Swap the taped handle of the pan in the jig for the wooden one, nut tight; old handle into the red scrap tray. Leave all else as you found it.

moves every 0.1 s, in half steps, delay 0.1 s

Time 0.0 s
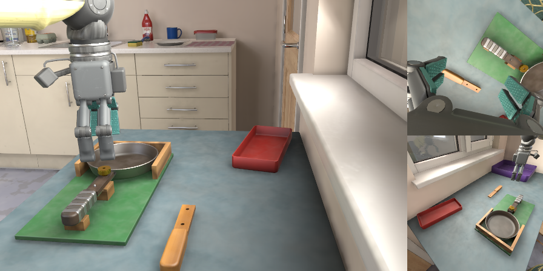C519 R456557397499600500486500599112e368495316

hold
R497500508500508500500
R494504515500522498493
R491506527500540498500
R488508539500558500495e508472521
R484510549500572500500e511464529
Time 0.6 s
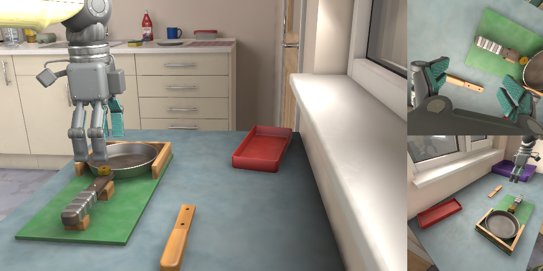C519 R455558402500600500509500600102e368492318

R482514554500580500495e508456535
R482512556502582500500e507452541
R482512556502584500494e507450545
R482514556502584500500e507448549
R482512556502584500495e506446553
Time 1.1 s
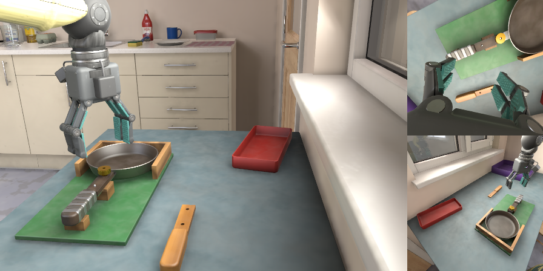C519 R450562417500600499577500564087e371480329

R482512556500584500500e505444559
R482514556500584500495e505442565
R482514556502584500500e502442569
R482514556502584500496e500442572
R485510547502572500500e497452566
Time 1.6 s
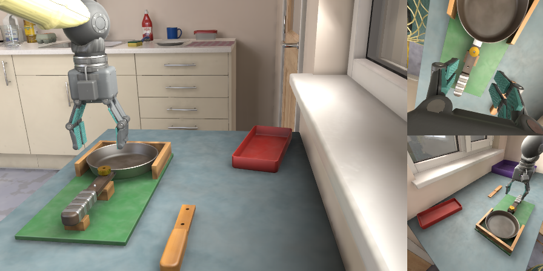C519 R446566432500600499599500488073e373464347

R490508533500552500500e496464550
R491506525500540500500
R491506525502536500500e482450570
R491506523502532500500e467432601
R492502521500528498500e464434609
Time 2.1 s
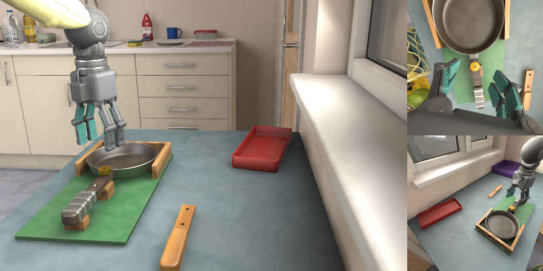C519 R443568440499600500585500447072e371451365

R497500512500516498500e476462570
R500500502500504500500
hold
hold
hold
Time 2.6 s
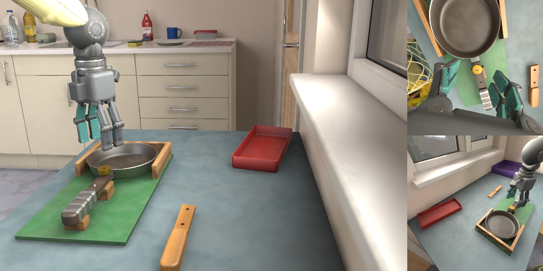C519 R442568443500600500577500436072e366442380

hold
R500510496500490500489e503498508
R501524494500476500474e507498513
R503540490500464500500
R506552487500460500493
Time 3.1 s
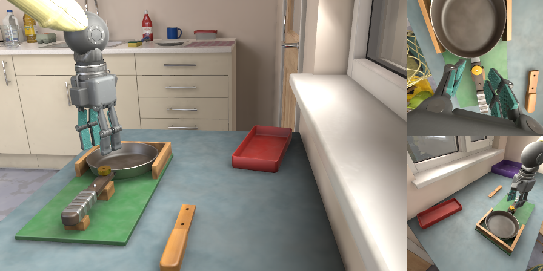C519 R443572442500600500584500446045e367442382

R503556490500472500500
R500546498500488500500e528516499
R498526502e516510500
R498510500500500498475e506502501
R500502500e502500500
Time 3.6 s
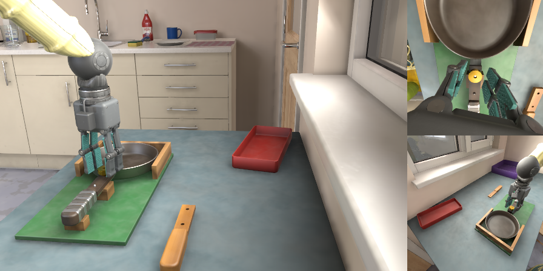C519 R443583440500600500592500462041e375447380

R500500502500500500500
hold
hold
R500500500500500500494
hold
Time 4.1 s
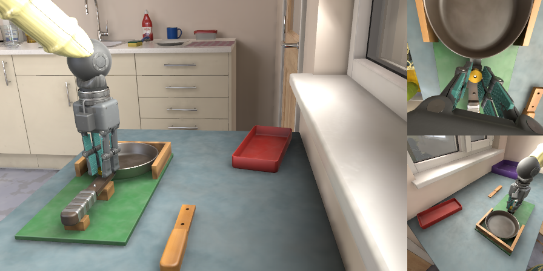C519 R443584440500600500593500462023e375447379

hold
R500498500500474500500
R500498500500444500500
R500498500500420500500e521540436
R500498500500406500500e527552424
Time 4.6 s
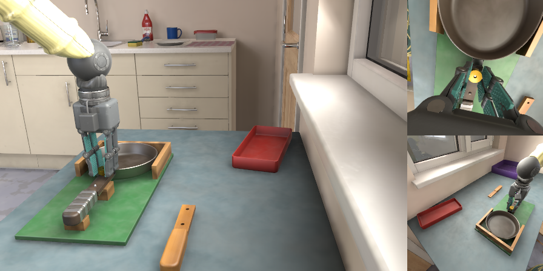C519 R443583440500600500599500490023e377449375

R500498500500400500500e527556424
R500498500500398500500
R500498502500398500500e523556438
R500498502500398500500
R500498500500398500500e520556450
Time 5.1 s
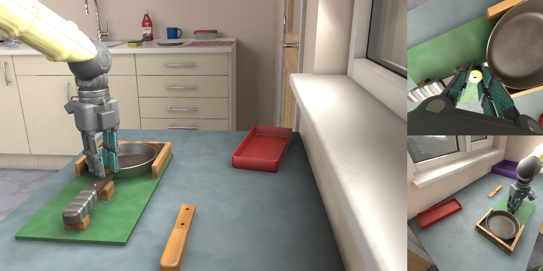C519 R443584440500600499564500577023e383464356

R500498500500398500500
R500498500500398500500e517550460
R500498502500398500500
R500498502500396500500e516546468
R500498500500398500500
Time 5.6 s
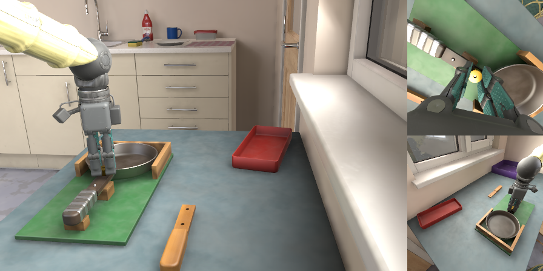C519 R443584440500600500481500598023e388477345

R500498500500398500500e513542473
R500498502500398500500
R502498502500398500500e512538479
R500498500500396498500
R500500500500398498500e508534481
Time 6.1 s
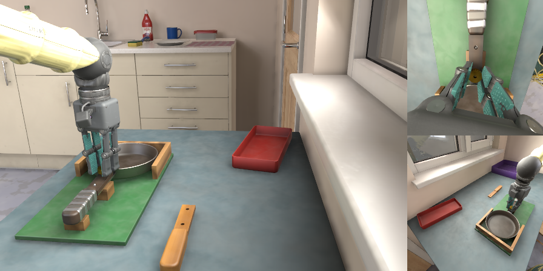C519 R443583440500600499404500529023e392489338

R500498500500398500500
R502498502500396500500e508530485
R500498502500396498500
R500498500500398498500e506528487
R500498500500398500500
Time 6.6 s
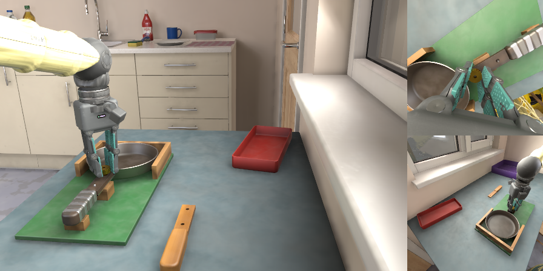C519 R443583440500600500424500436023e394497334

R502498500500398500500e507526489
R502498502500398498500
R502498502502408498500e503524490
R500498502502422498500
R500498500500442498500
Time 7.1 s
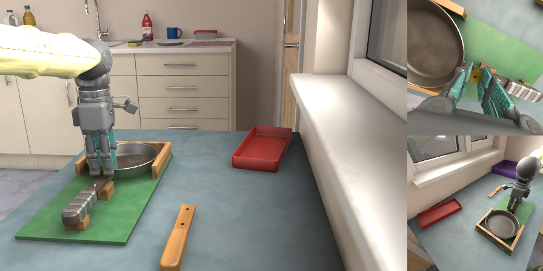C519 R443584440499600499498499400023e396504332

R500496500500462498500
R500496500500482498500
hold
hold
R500500500500500500500
hold
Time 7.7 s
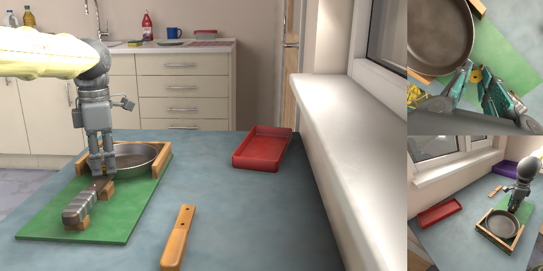C519 R443584440500600499530499404023e396505331

hold
R500498502
R500500500500500500500
hold
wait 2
R500498502500500500514
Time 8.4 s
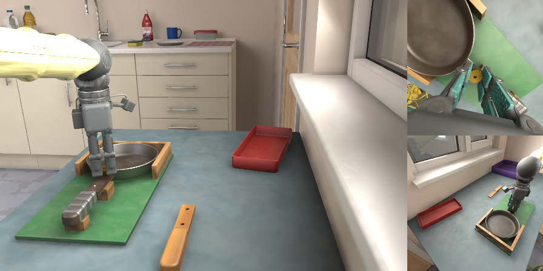C519 R443584440500600500530500405023e396505331

hold
hold
hold
hold
R500500500500518500500
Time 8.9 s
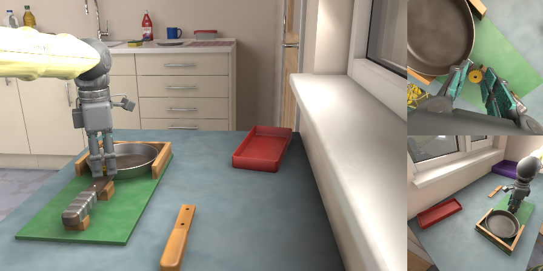C519 R443584440500600500530500405037e396505331

R500498502500542500500
R500496502500568500500e495484506
R500496502500590500500
R500500500500600500500e493478507
R500500500500602500500
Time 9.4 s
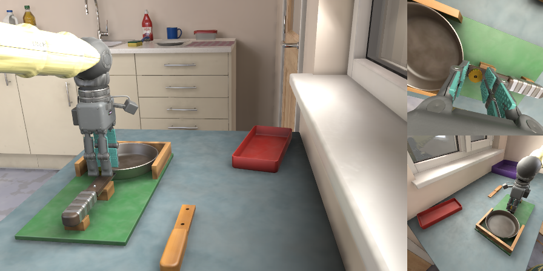C519 R443583440500600500481500402037e395501333

R500500502500602500500e495476509
R500498502500602500500
R498498500500602500500e491472511
R498498502500602500500
R500500502500602500500e490470513
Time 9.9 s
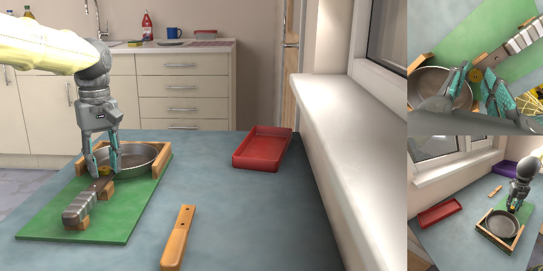C519 R443583440500600500408500462037e393494335

R502500502500602500500
R500500500500602500500e490468515
R500498500500602500500
R498498502500602500500e488464521
R500498502500602500500
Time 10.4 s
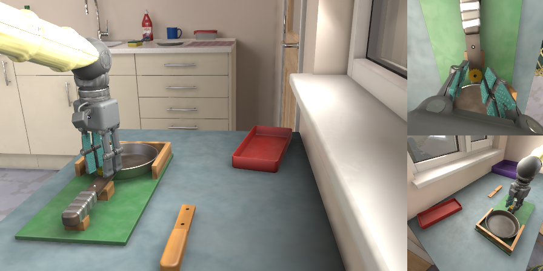C519 R443583440500600500417500556037e391485340

R500500500500602500500e485460525
R500500500500604500500
R500500502500604500500e484454532
R500498502500602500500
R498500500500602500500e482452538
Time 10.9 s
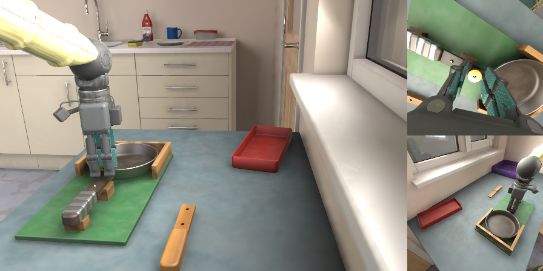C519 R443583440500600500502500600037e387473348

R498498500500602500500
R500498502500602500500e479448548
R500498502500602500500
R500500500500602500500e477448562
R500500502500602500500
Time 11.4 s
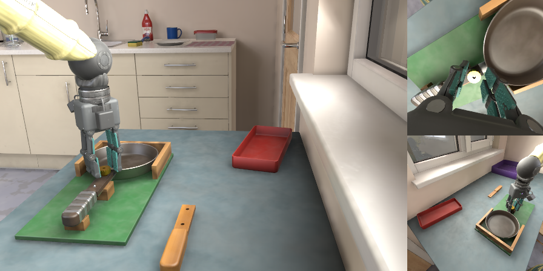C519 R443583440500600500585500553037e381459362

R500500502500594500500e477452566
R500498502500584500500
R500500500500566500500e482470550
R500500500500544500500
R498500500500524500500
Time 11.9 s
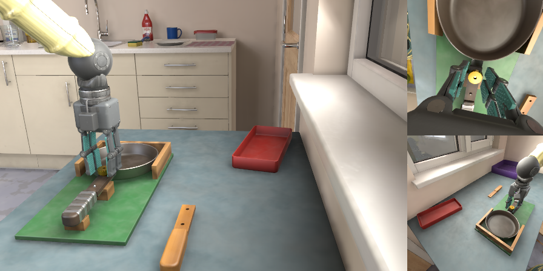C519 R443583440500600500597500477037e375447379

R500500500500510500500
hold
R500500500500498500482
hold
hold
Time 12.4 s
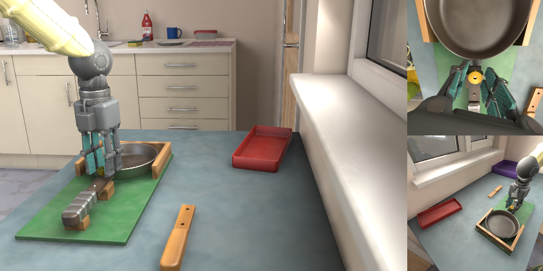C519 R443583440500600500593500462031e375446382

hold
hold
R500500502500500498495
hold
hold
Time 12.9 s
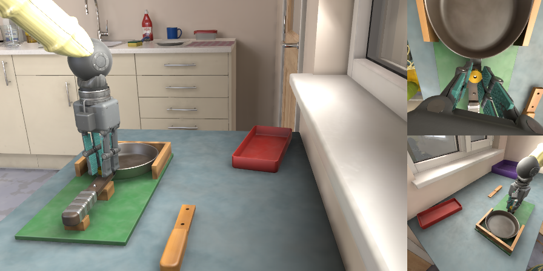C519 R443583440500600500593500462023e374446382

R500500500500474500500e509512475
R500498500500446500500e516526451
R500498500500422500500e519538436
R500498500500406500500e524548426
R500498500500398500500e525554424
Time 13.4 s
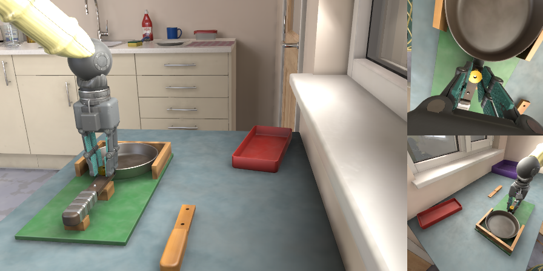C519 R443583440500600500600500499023e377451373

R500498500500398498500e524556428
R500498500500398498500
R500498502500398500500e522554444
R500498502500398500500
R500498500500398500500e520554450
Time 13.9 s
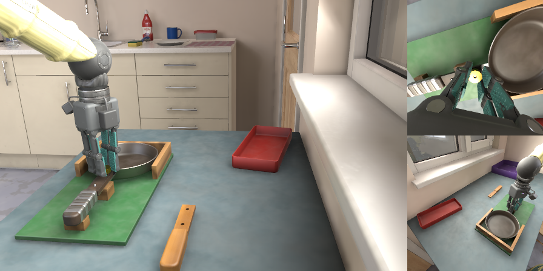C519 R443583440500600499556501583023e384466355

R500498500500398500500
R500498500502398500500e517550460
R500498500500398500500
R500498500500396498500e512544469
R500498502500396500500
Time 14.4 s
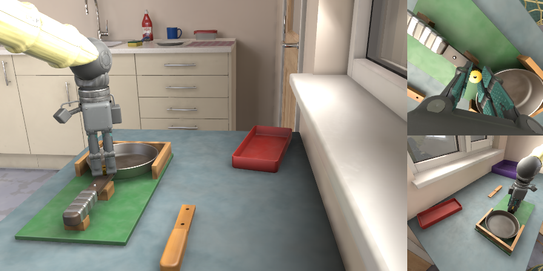C519 R443583440500600499462500593023e389479344

R500498500500398500500e513542475
R500498502500398500500
R500498502500398500500e511538477
R500498502500398500500
R500498500500398500500
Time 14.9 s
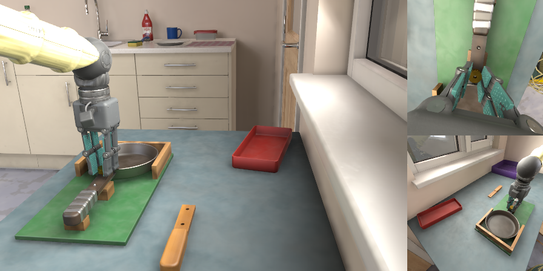C519 R443583440500600499402500519023e392490338

R500498500500398498500e508532483
R500498500500398498500
R500498500500396500500e508530487
R500498502500398500500
R500498502500398500500e507528489
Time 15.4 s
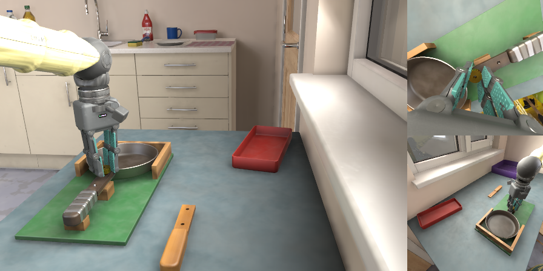C519 R443583440500600499430499429023e395498334

R500496500500400500500
R500498500502408500500
R500498500502420498500e501520490
R500498502500442498500
R500498502500464500500
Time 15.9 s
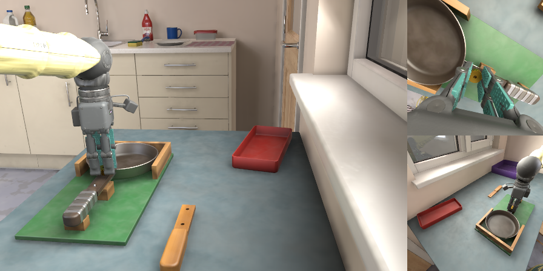C519 R443583440500600499513499401023e396504332

R500498500502482500500
hold
hold
R500496502
R500496502500500500514
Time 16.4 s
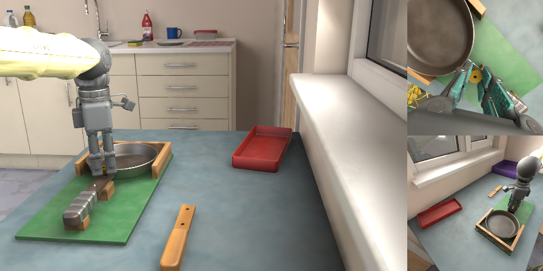C519 R443583440500600500529500404023e396505331

hold
hold
hold
R500500500500504500500
R500500502500526500500e500500500
